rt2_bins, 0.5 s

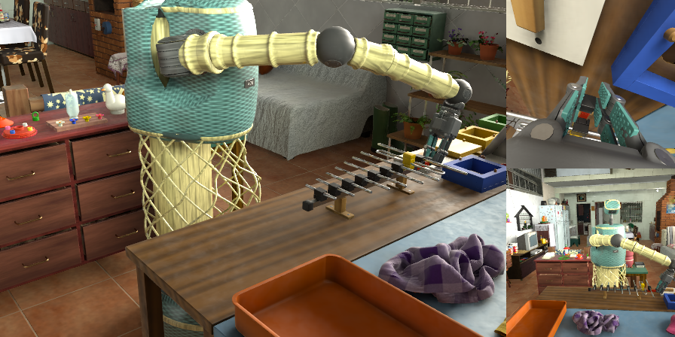R 824 148 65, -12 -41 -90, 96 -29 0, 22. Base. Camera 1285 -1587 706, -52 77 -37, 83 56 0

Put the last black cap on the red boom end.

0 129 128 128 128 128 128 226 128 128 128
